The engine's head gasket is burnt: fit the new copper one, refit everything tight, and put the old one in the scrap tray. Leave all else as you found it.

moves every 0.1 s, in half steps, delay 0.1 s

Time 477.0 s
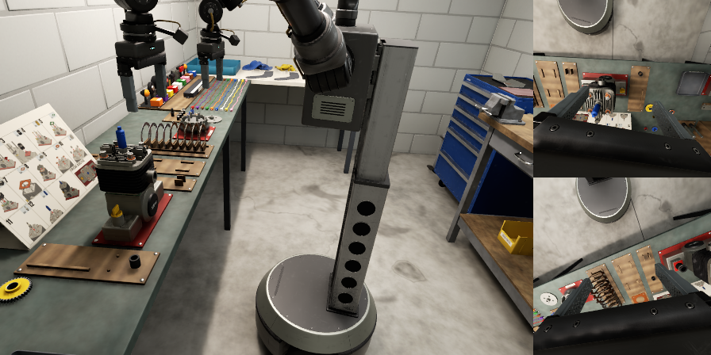C529 R458567529500600500476500403110e504474574 L436555431500600500476500403110e495476408

hold
Re494506506
Re483516514
Re475524521
Re471528522
Re472528518
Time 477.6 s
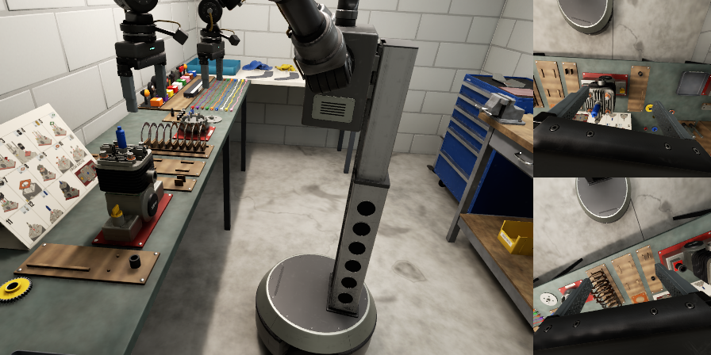C529 R458567529500600500476500403110e499478577 L436555431500600500476500403110e495476408

hold
hold
hold
B500500501
B501500507
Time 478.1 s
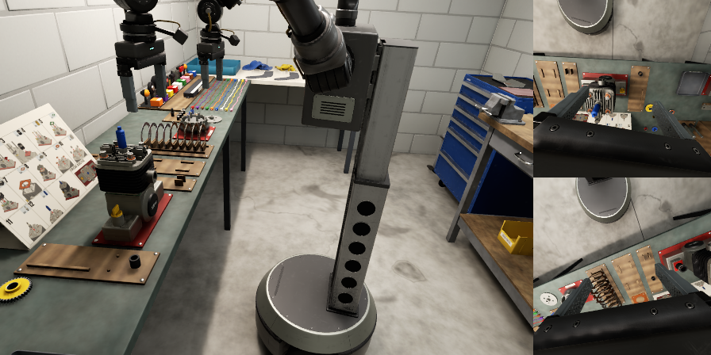C529 R458567529500600500476500403110e497480578 L436555431500600500476500403110e495476408

B502500517
B503500529
L501500497 B504500539
L503500495 B505500548
B506500556
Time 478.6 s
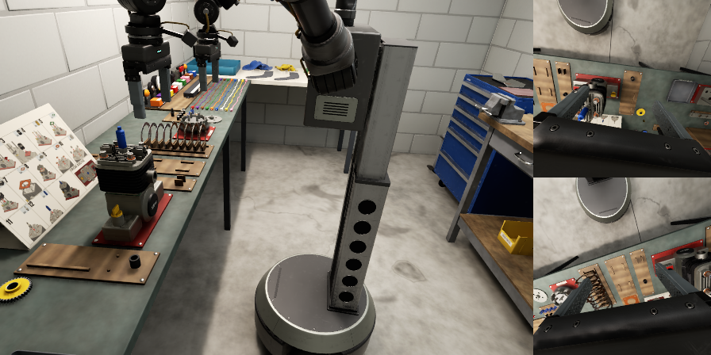C529 R457567519500600500485500401110e492480573 L444555420500600500485500401110e502476403

R501500497 L503500497 B507500563
B508500569
B509501575
B509501580
B509501581
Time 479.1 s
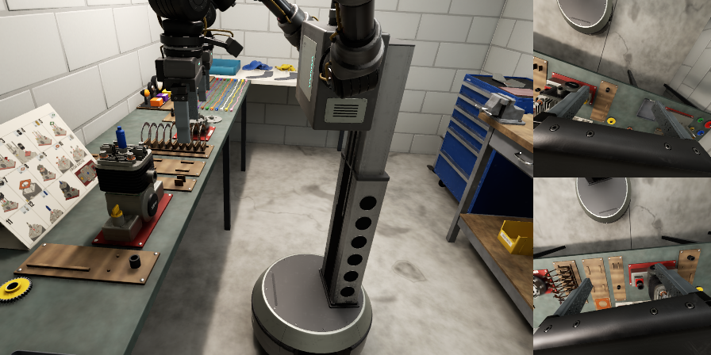C529 R457567490500600500510500400110e479480553 L470555391500600500510500400110e529476390

R502498499 B509501582
B509501583
B509501581
B509501578
B508501574
